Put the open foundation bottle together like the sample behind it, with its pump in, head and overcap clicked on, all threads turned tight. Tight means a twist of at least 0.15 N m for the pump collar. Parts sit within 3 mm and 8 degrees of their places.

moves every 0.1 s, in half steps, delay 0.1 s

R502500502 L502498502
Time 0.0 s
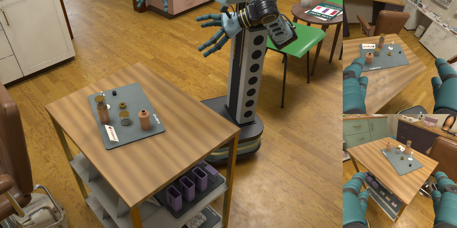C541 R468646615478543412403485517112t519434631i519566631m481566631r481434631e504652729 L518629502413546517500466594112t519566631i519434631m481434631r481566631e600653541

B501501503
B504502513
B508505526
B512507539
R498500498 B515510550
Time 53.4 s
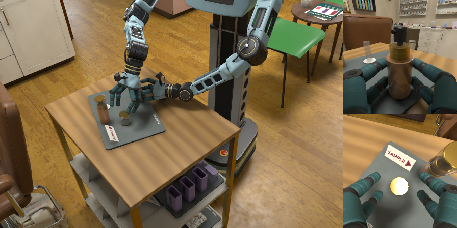C541 R441692486468582452417500556062t518461631i519539631m481539631r481461631e451647589 L450702527404509526526500596035t519525631i519474631m481474631r481525631e565651511

hold
hold
hold
hold
R502512502t500505500i500495500m500495500r500505500
R502526502
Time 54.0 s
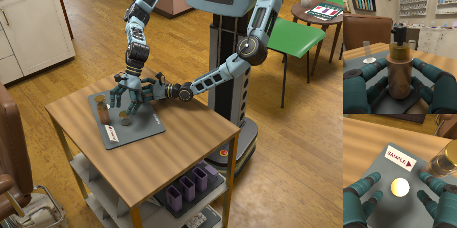C541 R441693486467581451418501557062t518461631i519539631m481539631r481461631e451648589 L450702527404509526526500596035t519525631i519474631m481474631r481525631e565651511

R502534502502500502500t500505500i500495500m500495500r500505500
R502536502t500505500i500495500m500495500r500505500
R502532502t500505500i500495500m500495500r500505500
R502530502t500505500i500495500m500495500r500505500
R502528502t500505500i500495500m500495500r500505500
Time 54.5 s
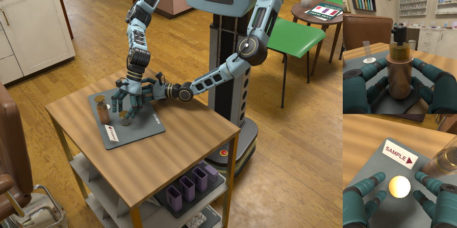C541 R441699486466581452418499557046t518469631i519532631m481531631r481468631e453649589 L450702527404509526526500596035t519525631i519474631m481474631r481525631e565651511

R502526502t500506500i500495500m500495500r500505500
R502518502t500506500i500495500m500495500r500506500
R502510502t500506500i500495500m500495500r500506500
Rt500506500i500495500m500495500r500506500
Rt500506500i500495500m500495500r500506500
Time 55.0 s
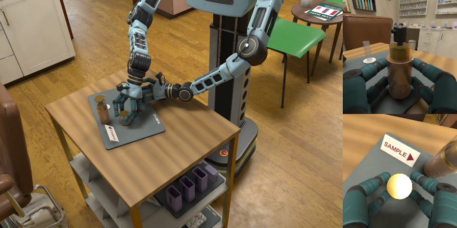C541 R441703486466581452418499557030t518478631i519525631m481524631r481476631e454650589 L450702527404509526526500596035t519525631i519474631m481474631r481525631e565651511

Rt500506500i500495500m500495500r500506500
Rt500503499i500496499m500496499r500504499
Rt500508497i500487496m500487496r500512496
Rt500514494i500479492m500478492r500521492
Rt500515493i500477490m500476490r500523490
Rt500514494
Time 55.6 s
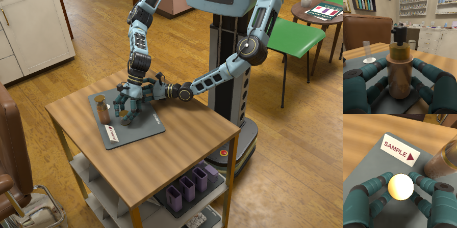C541 R441703486466581452418499557022t519482631i519521631m481522631r481480631e455650589 L450702527404509526526500596035t519525631i519474631m481474631r481525631e565651511

Ri500479491
Rm500478491
R502496500i500479492
R501478504
R504452511500498500500
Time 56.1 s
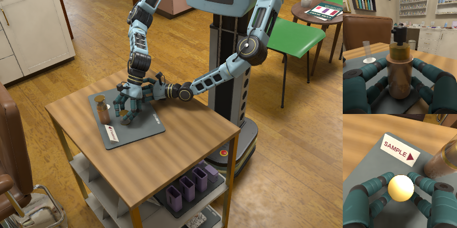C541 R441703486466581452418499557020t519484630i519520630m481521631r481481631e454650589 L450702527404509526526500596035t519525631i519474631m481474631r481525631e565651511

R505414530500494498500e461486526
R511384550503490497500e446480539
R511360566505488497500e438472545
R515352579507486497500e440470548
R521372603507486497500e444474565
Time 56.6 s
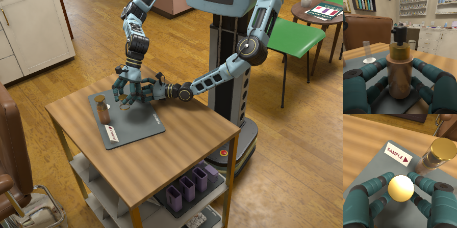C541 R442685493470582451415500553019t519484630i519519630m481521631r481481631e447648595 L450702527404509526526500596035t519525631i519474631m481474631r481525631e565651511

R526402627507484497500e447482586
R530448646507484495500e455490609
R531484651509486496500e462494621
R529504632507488497500t499511496e473492609
R523512604507492497500
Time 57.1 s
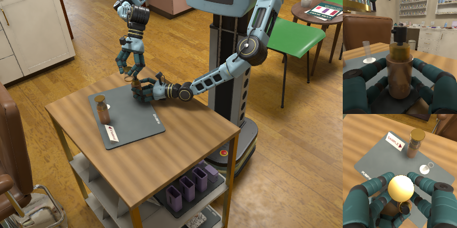C541 R447671518476584451410500544019t519484630i519519630m481521631r481481631e437645612 L450702527404509526526500596035t519525631i519474631m481474631r481525631e565651511

R516510565
R510506535
hold
hold
hold
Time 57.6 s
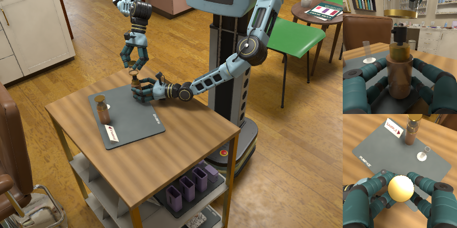C541 R449673528478585452409500542019t519484630i519519630m481521631r481481631e435644624 L450702527404509526526500596035t519525631i519474631m481474631r481525631e565651511

hold
R502512498502500498500
R503526495
R503546495
R503558497
R504556501
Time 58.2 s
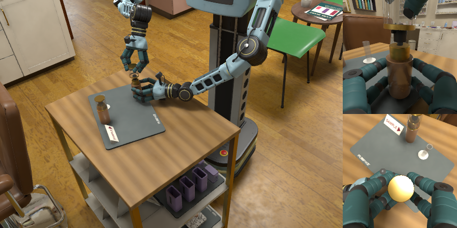C541 R449677527479586453409500542019t519484630i519519630m481521631r481481631e436645624 L450702527404509526526500596035t519525631i519474631m481474631r481525631e565651511

R503548503
R503536503
R502528500
R502524500
R502522500
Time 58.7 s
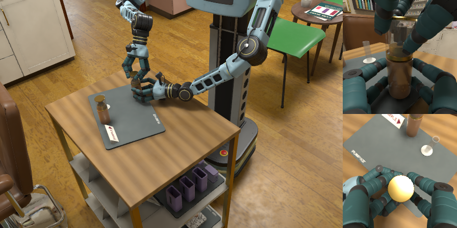C541 R449685527479586453409500542019t519484630i519519630m481521631r481481631e438647625 L450702527404509526526500596035t519525631i519474631m481474631r481525631e565651511

Ri501480492r500523489
R502516500
R500508500
R500500500t500513495r500522491
R500496500
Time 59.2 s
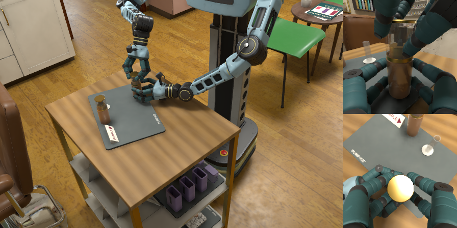C541 R450686527478586453409500542019t519483630i519519630m481521630r481481630e438648625 L450702527404509526526500596035t519525631i519474631m481474631r481525631e564651511

R500492500
R502492500
hold
hold
hold
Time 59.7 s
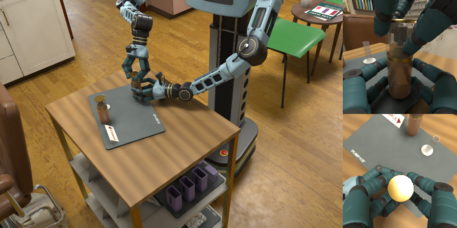C541 R449685527479586454409500542019t519483630i519519630m481521630r481481630e438648625 L450702527404509526526500596035t519525631i519474631m481474631r481525631e565651511

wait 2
Rt500507498i500489497m500489497r500511497 Lt500489497i501518494m501518495r501484495
Rt500501500i500499500m500501500r500501500 Lt499500500i500499500m500499500r500499500
Rt500498500i500502500m500502500r500498500 Lt500502500i500498500m500498500r500502500
R503494503t500496500i500504500m500504500r500496500 L506500501t500504500i500496500m500496500r500504500
R506482510t500488500i500510500m500510500r500490500 L519498496t500510500i500491500m500491500r500511500
R510466521t500473500i500523500m500524500r500476500e488484508 L539492492t500517500i500484500m500484500r500517500
R518440537i500521500m500520500 L568478489t500513500i500487500m500487500r500513500
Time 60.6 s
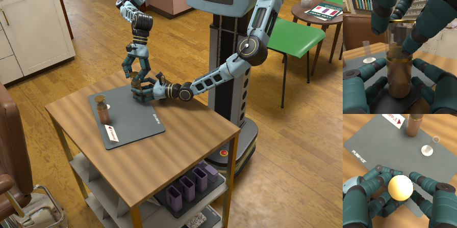C541 R450684528479586453409500542031t519477630i519525631m481526631r481476631e438648625 L451702527404509526526500596045t518531631i519469631m481469631r481530631e565651511

R525416553t500486500m500513500 L589458490t500507500i500493500m500493500
R530404564 L597436498
R533402571r500498500 L593418507
R528418564 L575420511
R521436552 L557434511500502502500
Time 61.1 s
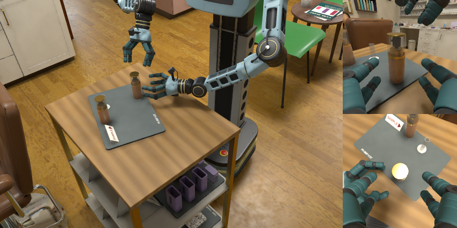C541 R454670537479585452409500542074t519455631i519545631m481545631r481455631e434642630 L465695525404510526526500597069t518543631i519457631m481457631r481543631e583649503

R513460532 L535456508
hold
R505492507
L503496503
hold
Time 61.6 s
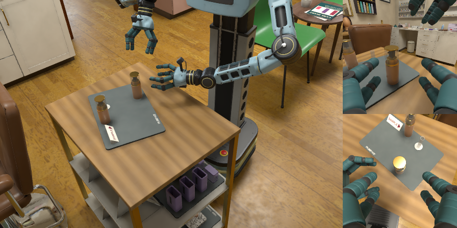C541 R456662543479586453409500542074t519455631i519545631m481546631r481454631e433639632 L473686527404510526526500596070t518543631i519457631m481457631r481543631e593646501

hold
hold
hold
hold
hold
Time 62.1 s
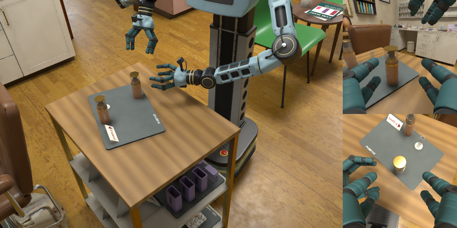C541 R456662543479586453409500542074t519455631i519545631m481546631r481454631e433639632 L473686527404509526527500596070t518543631i519457631m481457631r481543631e593646501

hold
hold
hold
hold
hold
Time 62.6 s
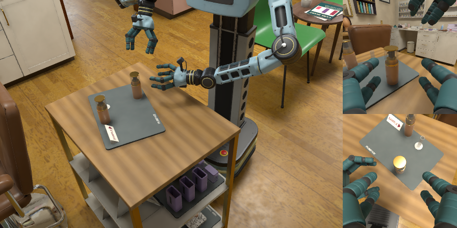C541 R456662543479586453409500542074t519455631i519545631m481546631r481454631e433639632 L473686527404509526527500596070t518543631i519457631m481457631r481543631e593646501

done
